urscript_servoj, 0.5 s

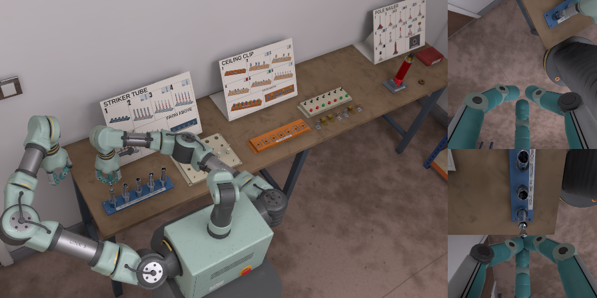R joints 87 -14 -77 54 123 -124 -40, 522 146 194, -2 0 -100, -87 49 1, 0, tips 0 -6 146, 8 5 146, -8 5 146. L joints 131 51 -111 93 -108 125 -94, 471 332 388, 0 0 -100, 0 -100 0, 9, tips 0 13 147, 11 -6 146, -11 -6 147. Torso joints 365. Base. Camera -476 455 1687, 48 -40 -78, -52 -85 11
servoj([1.5114, -0.2485, -1.3472, 0.9464, 2.1455, -2.1559, -0.7008]) # right
rq_move(255) # right
set_thumb([0.000, -0.006, 0.146]) # right
set_index([0.008, 0.005, 0.146]) # right
set_middle([-0.008, 0.005, 0.146]) # right
servoj([2.2823, 0.8835, -1.9413, 1.6184, -1.8907, 2.1740, -1.6404]) # left
rq_move(238) # left
set_thumb([0.000, 0.013, 0.147]) # left
set_index([0.011, -0.006, 0.146]) # left
set_middle([-0.011, -0.006, 0.147]) # left
set_torso([0.365])
set_base([0.000, 0.000, 0.0000])

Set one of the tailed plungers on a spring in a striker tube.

servoj([1.4307, -0.2463, -1.3585, 0.9483, 2.0414, -2.0938, -0.7465]) # right
set_thumb([0.000, -0.001, 0.144]) # right
set_index([0.001, 0.001, 0.143]) # right
set_middle([-0.003, 0.002, 0.144]) # right
rq_move(237) # left
set_index([0.011, -0.007, 0.147]) # left
set_middle([-0.011, -0.007, 0.147]) # left
set_base([0.000, 0.000, -0.0001])
